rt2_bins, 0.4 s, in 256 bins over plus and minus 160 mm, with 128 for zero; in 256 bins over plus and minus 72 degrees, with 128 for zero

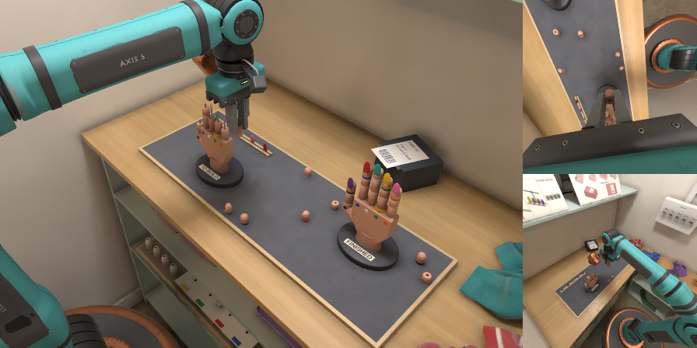R 513 63 1081, 0 -1 -100, -95 -30 0, 16. Camera 225 -632 1604, 33 68 -66, 90 -44 0

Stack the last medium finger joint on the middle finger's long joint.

0 124 203 136 128 128 128 255
